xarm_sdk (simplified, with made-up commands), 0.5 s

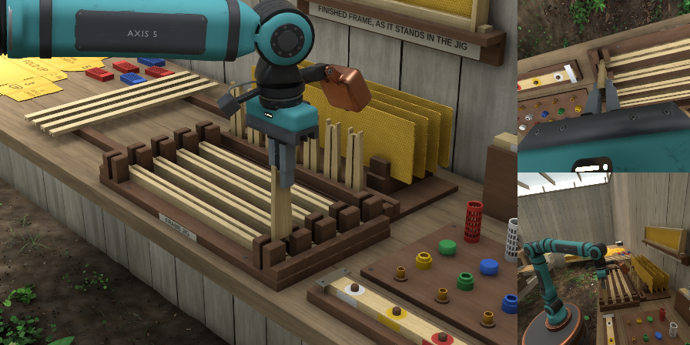R 500 -424 985, 0 -2 -100, 30 96 -2, 9. Base. Camera -499 -1037 1550, 76 50 -43, 54 -84 -2
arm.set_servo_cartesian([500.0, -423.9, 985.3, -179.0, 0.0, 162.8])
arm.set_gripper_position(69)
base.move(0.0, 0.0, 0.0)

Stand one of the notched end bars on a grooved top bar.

arm.set_servo_cartesian([499.3, -424.4, 953.7, -179.4, -0.1, 162.8])
arm.set_gripper_position(0)
